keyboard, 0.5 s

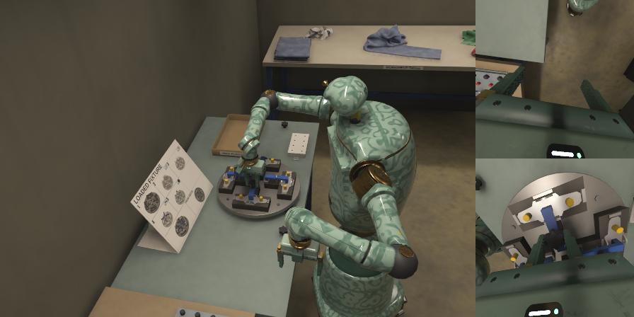R -43 1178 1356, 0 100 1, -94 0 34, 35. L 100 1081 826, 0 100 0, 94 0 -33, 110. Base. Camera 2126, -6 61 79, 100 9 0

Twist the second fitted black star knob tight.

R> e59 x10
